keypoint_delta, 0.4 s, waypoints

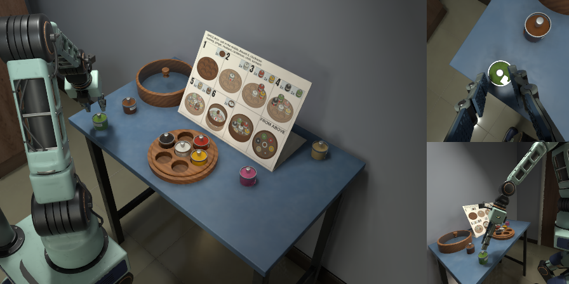R -386 946 1114, -3 91 42, 100 0 8, 36. Base. Camera 1053, 0 71 71, 100 0 0

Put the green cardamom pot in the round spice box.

R502536513 B500500500
